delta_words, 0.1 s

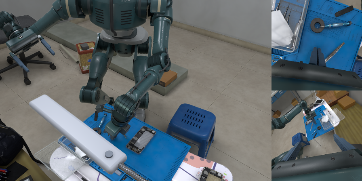R -378 441 753, 67 60 -43, -67 24 -70, 110. L -80 687 576, -25 95 17, 54 0 84, 2. Camera 1196, 1 61 79, 100 -2 0

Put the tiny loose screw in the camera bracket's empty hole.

R right 0 L up 9 tipaway 0 open 4
